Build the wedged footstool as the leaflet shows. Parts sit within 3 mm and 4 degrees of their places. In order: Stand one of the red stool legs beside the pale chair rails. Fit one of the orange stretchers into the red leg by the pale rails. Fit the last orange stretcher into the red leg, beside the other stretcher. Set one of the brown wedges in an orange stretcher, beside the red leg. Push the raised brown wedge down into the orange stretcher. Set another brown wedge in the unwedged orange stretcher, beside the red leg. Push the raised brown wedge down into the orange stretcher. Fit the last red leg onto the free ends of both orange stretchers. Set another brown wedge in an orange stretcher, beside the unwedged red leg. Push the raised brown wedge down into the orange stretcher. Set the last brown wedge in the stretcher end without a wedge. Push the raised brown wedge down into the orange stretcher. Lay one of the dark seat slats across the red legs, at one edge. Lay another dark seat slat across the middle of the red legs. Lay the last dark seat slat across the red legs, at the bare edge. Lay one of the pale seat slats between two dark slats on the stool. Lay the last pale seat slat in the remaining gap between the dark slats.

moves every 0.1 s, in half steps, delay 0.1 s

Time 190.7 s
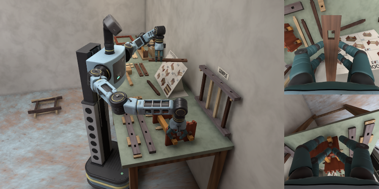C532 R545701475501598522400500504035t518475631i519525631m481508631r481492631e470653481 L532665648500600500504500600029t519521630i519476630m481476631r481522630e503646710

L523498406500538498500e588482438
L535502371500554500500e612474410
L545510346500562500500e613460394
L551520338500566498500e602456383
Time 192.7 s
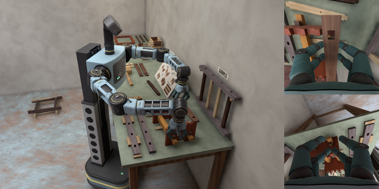C532 R545701475501598522400500504035t518475631i519525631m481508631r481492631e470654481 L564705562500600500595500531029t519522630i519476630m481476631r481522630e537650634

hold
hold
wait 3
L498498504
L498498506
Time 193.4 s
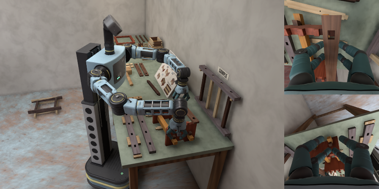C532 R545701475501598522400500504035t518475631i519525631m481508631r481492631e470654481 L564706562500600500595500531029t519522630i519476630m481476631r481522630e537651634

hold
hold
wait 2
L500502502498500502500
L502508500496502504500
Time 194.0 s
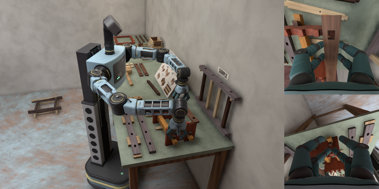C532 R545701475501598522400500504035t518475631i519525631m481508631r481492631e470654481 L564706562500600500595500531029t519522630i519476630m481476631r481522630e537651634

L502510500
L500512500
L498514502
L498518502
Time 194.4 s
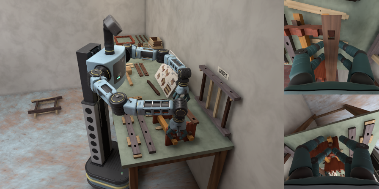C532 R545701475501598522400500504035t518475631i519525631m481508631r481492631e470654481 L565708562498600499595503530029t519522630i519476630m481476631r481522630e537652634

L498520504
L498520502
L498514502
hold
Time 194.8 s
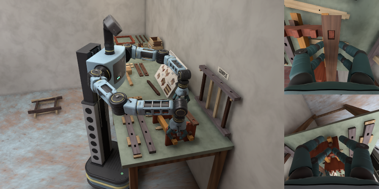C532 R545701475501598522400500504035t518475631i519525631m481508631r481492631e470654481 L565711562498600498595503530029t519522630i519476630m481476631r481522630e537653634

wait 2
L498500504500500500500t500480493i499535483m499534483r499468485
Lt500493498i500513496m500513496r500488496
L498498504t500501500i500499500m500499500r500501500
L498492504t500503500i500497500m500497500r500503500
L498474504t500504500i500495500m500495500r500504500
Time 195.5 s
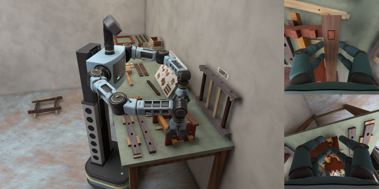C532 R545701475501598522400500504035t518475631i519525631m481508631r481492631e470654481 L565711562498600499595502530033t519524630i519475631m481475631r481524630e537653634

L496448506500498500500t500510500i500491500m500491500r500510500
L493418519500492500500m500493500
L487404539500484500500t500506501i500496500m500496500
L478426580500468500500
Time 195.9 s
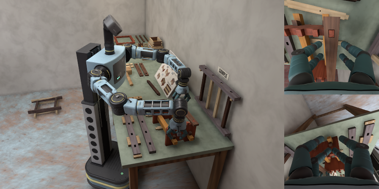C532 R545701475501598522400500504035t518475631i519525631m481508631r481492631e470654481 L564701564498600498594502533050t519533630i519466631m481467631r481533631e537649636

L466462619500452500500
L458496649500440502500
L455512662502434502500
L451520666502432504500r500500501
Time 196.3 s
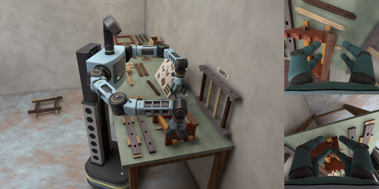C532 R545701475501598522400500504035t518475631i519525631m481508631r481492631e470654481 L560697580499600497584502554051t519534631i519467631m481467631r481534630e538648658

L451524666502432504500
L449526666502430504500
L449526666502430502500
L449526666502430502500
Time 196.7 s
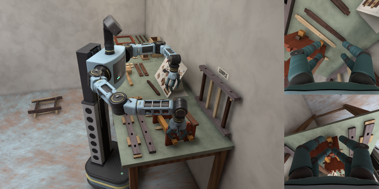C532 R545701475501598522400500504035t518475631i519525631m481508631r481492631e470654481 L553700605499600497560503580051t519534631i519467631m481467631r481534631e530650683

L449524666502430502500
L449524666502430504500
L449524666502430504500
L451524666502432504500
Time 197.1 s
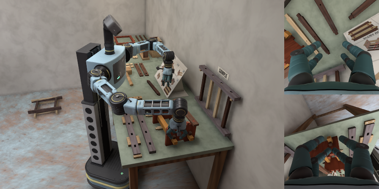C532 R545701475501598522400500504035t518475631i519525631m481508631r481492631e470654481 L546704630500600497527503596051t519534631i519467631m481467631r481534631e512650704

L451524666502430502500
L449524664502430502500e336486568
Re502494502 L449526664504430502500e333488550
L449524664504430502500e340492531
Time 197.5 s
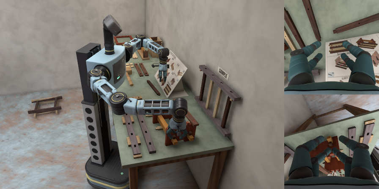C532 R545701475501598522400500504035t518475631i519525631m481508631r481492631e470654481 L539708655500600497490503599051t519534631i519467631m481467631r481534631e486648716

L451524664502432502500
L449524664502432502500
L449526664502430502500
L449524666502430502500e387490484
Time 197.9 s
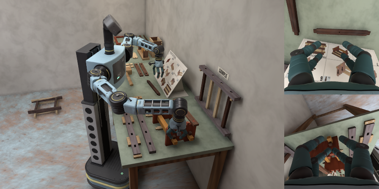C532 R545701475501598522400500504035t518475631i519525631m481508631r481492631e470653481 L531712683500600498451502587051t519534631i519467631m481467631r481534631e463646718

L449524666502430502500e405494483
L449524666502430500500e418498480
L449524666504430500500e441496482
L449526666504430502500e453498485
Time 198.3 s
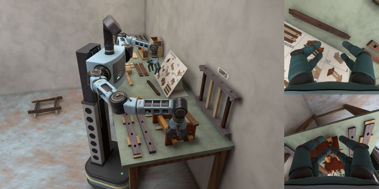C532 R545701475501598522400500504035t518475631i519525631m481508631r481492631e470653481 L524716708501600498423502564051t519534631i519467631m481467631r481534631e449645715

L449524666504432502500e471502490
L449524666502432502500e486504495
L449524666502432500500e498512500
L449522664504430500500e510516505
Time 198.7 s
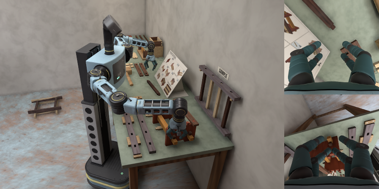C532 R545701475501598522400500504035t518475631i519525631m481508631r481492631e470653482 L518720730500600498407501537051t519534631i519467631m481467631r481534631e446646714

L449524664504430502500e523518508
L451526660504432502500e537518515
L454532652504436502500e551526514
L461550627504446502500
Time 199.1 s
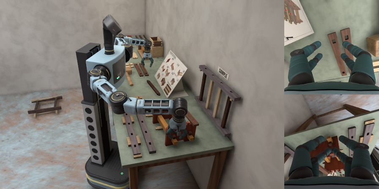C532 R545701475501598522400500504035t518475631i519525631m481508631r481492631e470653482 L511724755500600498400500501051t519534631i519467631m481467631r481534631e450649715

L471568596504458500500
L480574562504474500500
L488566533
L493544515
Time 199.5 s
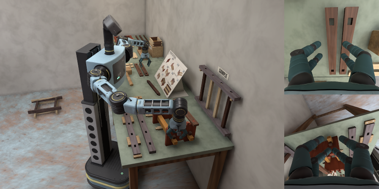C532 R545701476501598522400500504035t518475631i519525631m481508631r481492631e470653482 L507734770500600499402500479051t519534631i519467631m481467631r481534631e458655717

hold
hold
L498502500
hold
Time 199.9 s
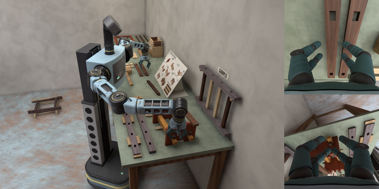C532 R545701475501598522400500504035t518475631i519525631m481508631r481492631e470653482 L507738771500600500402500478051t519534631i519467631m481467631r481534631e459656717

hold
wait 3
L496498496
L496498494
hold
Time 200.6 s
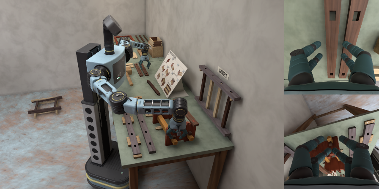C532 R545701476501598522400500504035t518475631i519525631m481508631r481492631e470653482 L507738771500600500402500478051t519534631i519467631m481467631r481534631e459656717

hold
hold
L500514498
L500530498
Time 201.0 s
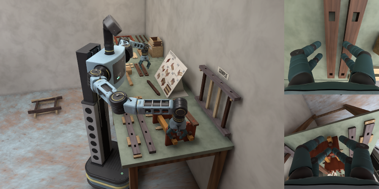C532 R545701475501598522400500504035t518475631i519525631m481508631r481492631e470653482 L506738770500600500402500478051t519534631i519467631m481467631r481534631e459656717

L500544500
L498544500
L498532500
hold
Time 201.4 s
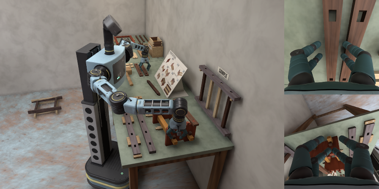C532 R545701476501598522400500504035t518475631i519525631m481508631r481492631e470653482 L507745770500600500402500478051t519534631i519467631m481467631r481533631e461658717

hold
hold
hold
Lt500494500i500505501m500506500r500494500
Lt500488500i500512501m500512500r500488500
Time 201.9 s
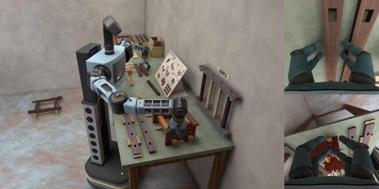C532 R545701475501598522400500504035t518475631i519525631m481508631r481492631e470653482 L507746770500600500402500478049t519533631i519467631m481468631r481532631e462659717

Lt500488500i500512500m500512500r500488500
Lt500496499i500506499m500506499r500493498
Lt500487495i500520493m500521493r500479492
Lt500476489i500535482m500536482r500464482
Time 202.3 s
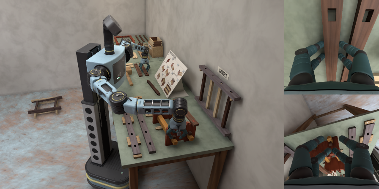C532 R545701476501598522400500504035t518475631i519525631m481508631r481492631e470653482 L507746770500600500402500478033t519524631i519475631m481475631r481524631e462659717

L498494498t500471486i500542475m500543475r500458475
L498476498i500542475m500543474r500458475e492496501
L498450496500502500500e480486499
L499412488500504500500i500543475
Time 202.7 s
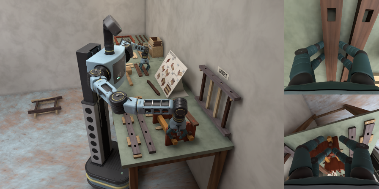C532 R545701476501598522400500504035t518475631i519525631m481508631r481492631e470653482 L507743770500600500402500478029t519522630i519477631m481477631r481522630e460658717

L502380476500510500500
L507362451500518500500
L511356427500528500500e435442485
L516360407500536500500
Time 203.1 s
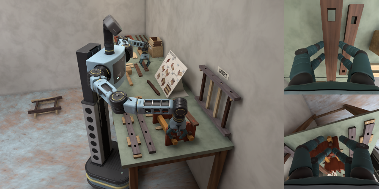C532 R545701476501598522400500504035t518475631i519525631m481508631r481492631e470653482 L507727766500600500401500484029t519522630i519477631m481477631r481522630e452649716

L519362394500542500500
L518366388500544500500
L518366386498546500500e461462481
L516368385498546500500e471470484
